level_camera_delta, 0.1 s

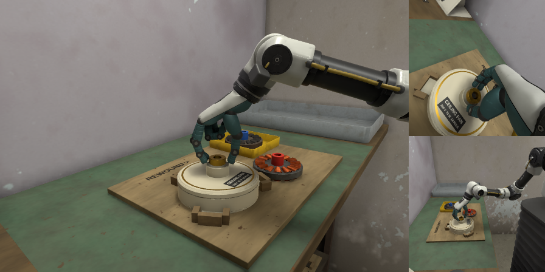R 22 196 509, 1 100 0, -97 1 26, 39, tips 15 19 124, 24 73 125, 7 74 125, -10 41 65, -22 40 58. Base. Camera 295, -1 29 96, 100 3 0

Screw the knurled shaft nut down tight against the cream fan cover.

R501500500499450501501t500500500i500500500m500500500r500499501l500500501 B500500500
